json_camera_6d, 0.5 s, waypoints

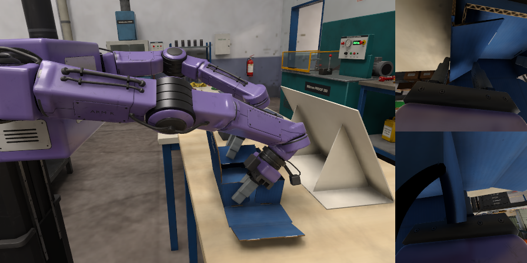R 107 174 676, -63 76 16, 12 30 -94, 6. L 109 73 868, -43 90 9, 6 13 -99, 53. Base. Camera 413, -4 -95 -31
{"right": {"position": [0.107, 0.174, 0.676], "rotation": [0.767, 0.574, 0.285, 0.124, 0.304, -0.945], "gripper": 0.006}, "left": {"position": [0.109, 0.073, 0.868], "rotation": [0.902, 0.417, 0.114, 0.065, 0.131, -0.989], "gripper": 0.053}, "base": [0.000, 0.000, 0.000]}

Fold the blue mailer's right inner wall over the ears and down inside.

{"right": {"position": [0.105, 0.177, 0.676], "rotation": [0.757, 0.586, 0.289, 0.124, 0.305, -0.944], "gripper": 0.004}, "left": {"position": [0.110, 0.095, 0.891], "rotation": [0.896, 0.397, 0.197, 0.072, 0.308, -0.949], "gripper": 0.052}, "base": [0.000, 0.000, 0.000]}
